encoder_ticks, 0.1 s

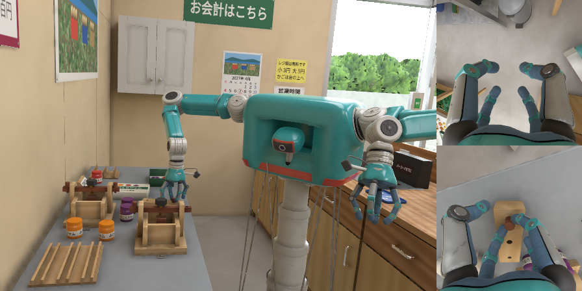R joints 43 87 -76 128 67 -62 68, 297 -388 837, 2 -1 -100, 98 -18 2, 75, tips 0 -44 123, 13 0 126, 0 45 123, -12 0 126. L joints 61 95 -61 129 -107 72 -30, 421 408 1029, 40 13 -91, 11 -99 -9, 44, tips 0 29 123, 29 0 123, 0 -29 123, -29 0 123. Torso joints 480. Base. Camera 1294 633 1332, -76 -62 -19, -64 77 6
2542,3037,1189,3504,2809,1348,2822,75,0,-44,123,13,0,126,0,45,123,-12,0,126,2744,3134,1356,3518,827,2868,1709,44,0,29,123,29,0,123,0,-29,123,-29,0,123,480,0,0,2048

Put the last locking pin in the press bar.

2562,3065,1205,3529,2844,1331,2814,76,0,-44,123,3,0,122,0,45,123,-2,0,122,2744,3134,1356,3518,827,2868,1709,45,0,29,123,29,0,123,0,-29,123,-30,0,123,480,0,0,2048
